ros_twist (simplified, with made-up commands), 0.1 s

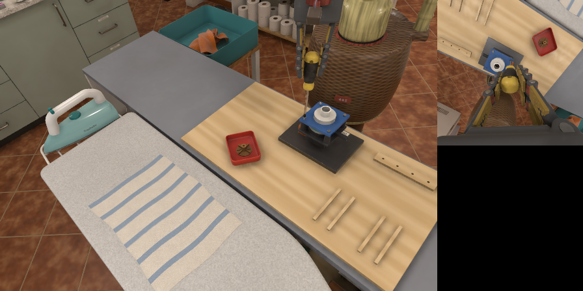R 550 -75 291, 0 1 -100, 15 -99 -1, 31. Camera 1192 33 747, -56 -35 -75, -41 90 -12

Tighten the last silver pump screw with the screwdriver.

twist: {linear: {x: -0.007, y: 0.009, z: -0.002}, angular: {x: 0.02, y: -0.02, z: 2.06}}
gripper: {position: 0.022}
